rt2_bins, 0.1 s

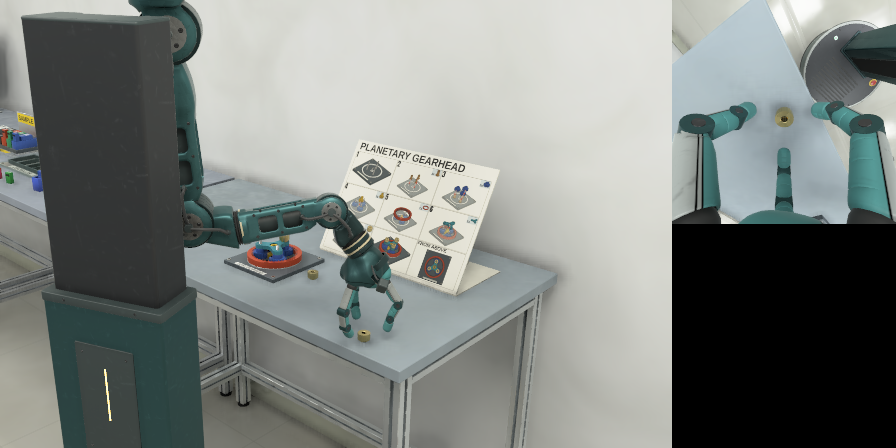R 227 -314 40, 0 0 -100, -17 98 0, 74, tips 0 -45 152, 39 22 152, -39 23 152. Base. Camera -1075 -761 745, 88 34 -34, 37 -93 1

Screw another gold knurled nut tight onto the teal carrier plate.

0 128 128 123 128 128 128 166 128 131 128 126 127 128 130 127 128 128 128 128
